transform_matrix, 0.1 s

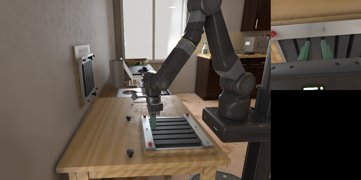R 496 83 63, 0 0 -100, 1 -100 0, 26. Base. Camera 591 824 464, -2 -96 -29, -100 3 -3
matrix: 1.000 0.007 -0.001 0.496 0.007 -1.000 0.005 0.083 -0.001 -0.005 -1.000 0.063; gripper: 0.026
base: 0.000 0.000 0.000

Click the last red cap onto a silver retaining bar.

matrix: 1.000 0.008 -0.002 0.482 0.008 -1.000 -0.002 0.022 -0.002 0.002 -1.000 0.060
